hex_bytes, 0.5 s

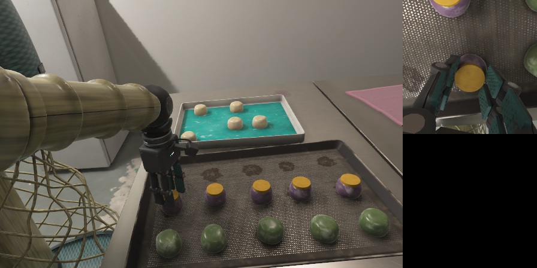R -126 440 503, 0 100 0, -41 0 -91, 40. Base. Camera 496, -5 49 87, 99 11 0

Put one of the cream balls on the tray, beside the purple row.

7FF7F67878008008008A8800800800
